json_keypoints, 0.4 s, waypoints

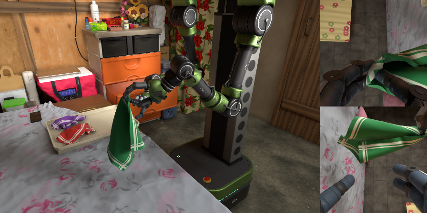R 479 -78 718, 80 59 -9, 4 9 100, 56, tips 0 -37 145, 12 36 147, -12 36 146. L 609 93 880, 85 -49 -18, -15 9 -98, 0, tips 0 8 143, 12 -5 146, -12 -4 146. Base. Camera 947 809 1192, -51 -75 -41, -82 57 0
{"right": {"points": [383.0, -149.0, 728.8, 477.6, -81.4, 680.7, 481.0, -74.8, 755.9], "thumb": [0.0, -37.0, 145.3], "index": [11.5, 35.8, 146.8], "middle": [-11.5, 35.6, 146.5]}, "left": {"points": [507.0, 152.4, 901.3, 607.6, 94.1, 870.2, 610.7, 92.2, 889.9], "thumb": [0.0, 8.1, 143.2], "index": [11.5, -5.2, 146.4], "middle": [-11.5, -4.1, 146.5]}, "base": [0.0, 0.0, 0.000]}

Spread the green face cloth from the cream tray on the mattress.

{"right": {"points": [407.5, -102.5, 675.5, 514.9, -39.3, 657.4, 502.1, -42.0, 732.5], "thumb": [0.0, -37.3, 145.4], "index": [11.5, 36.1, 146.5], "middle": [-11.5, 35.9, 146.5]}, "left": {"points": [507.0, 152.5, 901.3, 607.7, 94.1, 870.3, 610.7, 92.2, 890.0], "thumb": [0.0, -16.0, 128.9], "index": [11.5, 16.6, 134.1], "middle": [-11.5, 17.4, 133.9]}, "base": [0.0, -0.1, 0.000]}
